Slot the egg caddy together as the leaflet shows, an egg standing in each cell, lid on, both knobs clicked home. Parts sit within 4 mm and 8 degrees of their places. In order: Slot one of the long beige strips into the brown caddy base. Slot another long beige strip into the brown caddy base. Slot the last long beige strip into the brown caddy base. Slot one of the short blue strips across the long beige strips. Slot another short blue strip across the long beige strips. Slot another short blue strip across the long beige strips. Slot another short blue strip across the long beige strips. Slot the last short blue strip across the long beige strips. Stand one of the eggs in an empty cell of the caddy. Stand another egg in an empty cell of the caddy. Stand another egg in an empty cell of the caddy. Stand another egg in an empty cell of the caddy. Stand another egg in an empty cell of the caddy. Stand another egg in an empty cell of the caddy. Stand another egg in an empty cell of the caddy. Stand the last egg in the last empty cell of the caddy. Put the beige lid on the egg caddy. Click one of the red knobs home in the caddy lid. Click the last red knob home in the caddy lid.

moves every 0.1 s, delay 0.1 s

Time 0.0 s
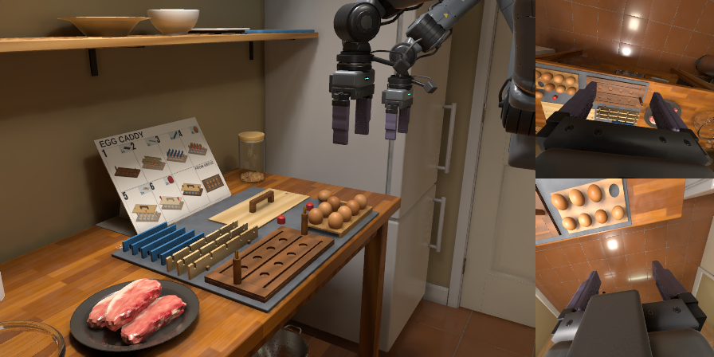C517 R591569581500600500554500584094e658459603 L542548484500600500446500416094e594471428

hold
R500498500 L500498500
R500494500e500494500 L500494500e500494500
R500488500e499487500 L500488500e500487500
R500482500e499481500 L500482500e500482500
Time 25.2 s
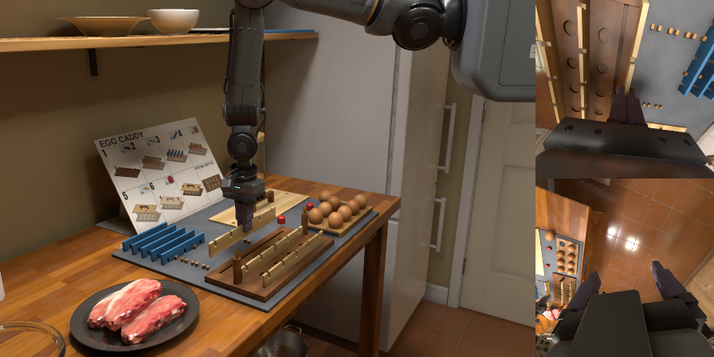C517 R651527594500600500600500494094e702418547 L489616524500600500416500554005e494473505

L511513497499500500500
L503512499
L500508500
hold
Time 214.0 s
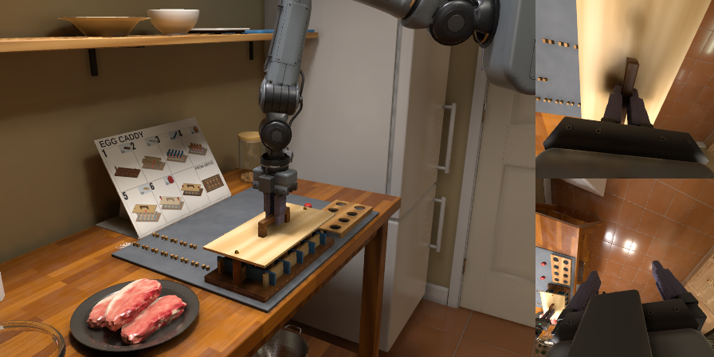C517 R676527614500600500600500494094e727417567 L504608515500600500584500445015e521465526

hold
hold
L500502499500500500515
hold
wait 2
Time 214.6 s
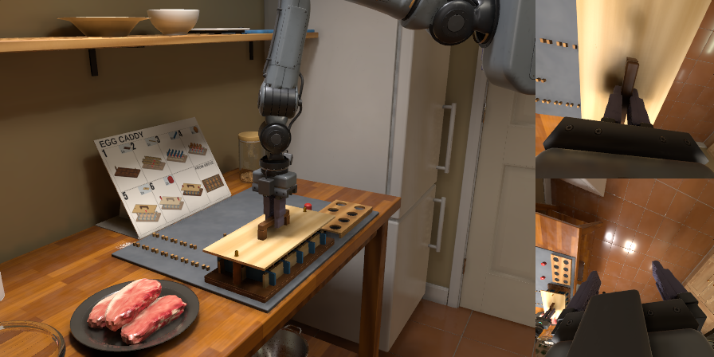C517 R676527614500600500600500494094e727417567 L504608515500600500584500445016e521465526

hold
hold
L500497501
L500487501
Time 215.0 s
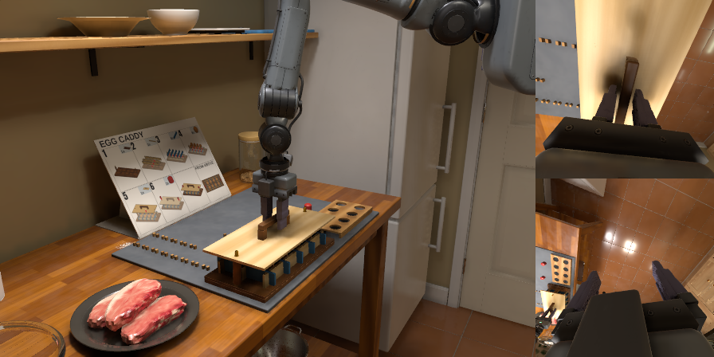C517 R676527614500600500600500494094e727417567 L504609515500600500584500445030e521465526

L500476503500500500516
L500466510
L501464520
L501480532e510480500
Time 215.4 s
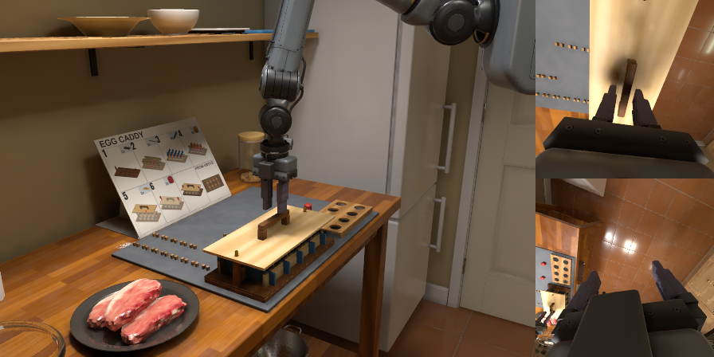C517 R676527614500600500600500494094e727417567 L504597518499600500584501445036e524456526

L502500543e501499503
L503513548e494512507
L502517548e490519509
L502518547
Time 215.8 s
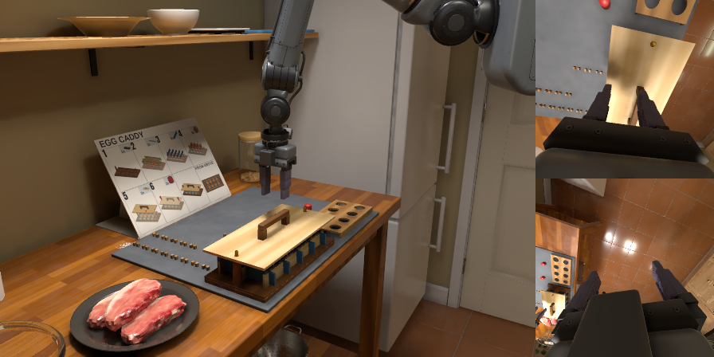C517 R676527614500600500600500494094e727417567 L505598539500600500584500445046e524455528

L502519548
L502519548
L502519547
L501518547
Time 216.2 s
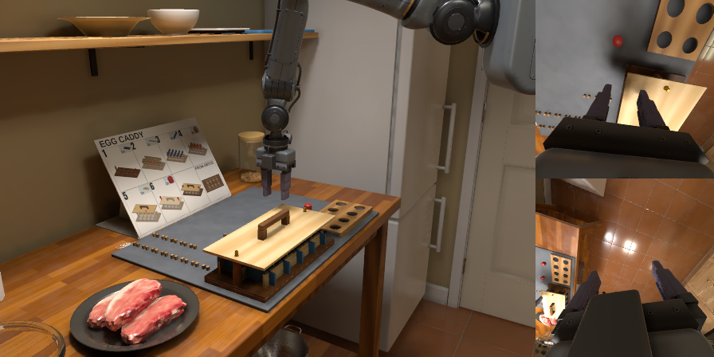C517 R676527614500600500600500494094e727417567 L506605558500600500584500445046e521464532

L502519547
L502518545
L502518541
L501518536
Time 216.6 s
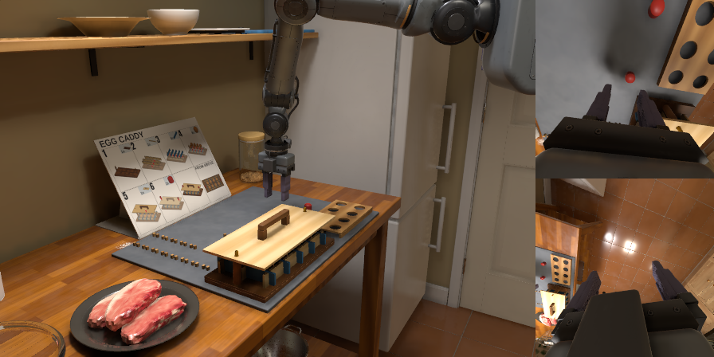C517 R676527614500600500600500494094e727417567 L507614578500600500584500446046e518479537

L501519528
L501520519
L501519511
L500511505
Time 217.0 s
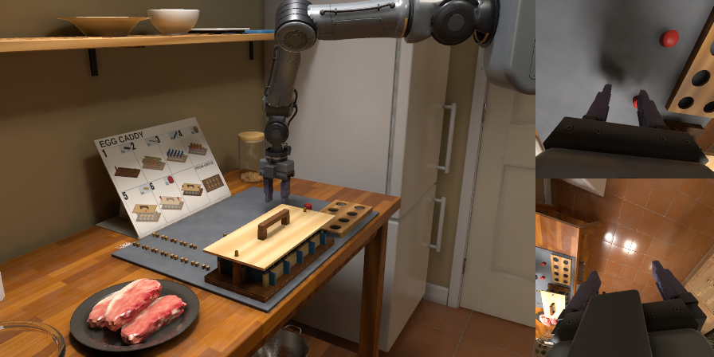C517 R676527614500600500600500494094e727417567 L507623589500600500584500446046e518496541

hold
L499500500
hold
hold
